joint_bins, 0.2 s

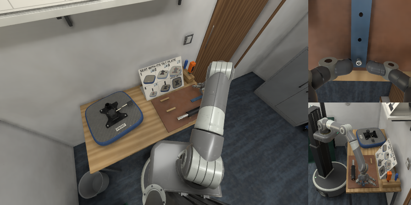R joints 13 70 -15 66 8 53 -78, 702 -243 36, 3 2 -100, 86 50 4, 20, tips 0 -22 158, 30 125 157, 0 21 160, -30 125 157. Torso joints 856. Base. Head 5 57. Camera 9 162 931, 54 5 -84, 9 -100 0

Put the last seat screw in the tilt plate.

128 128 129 128 128 128 128 33 128 128 128 128 128 128 128 128 128 128 128 128 128 128 128 128 128 128
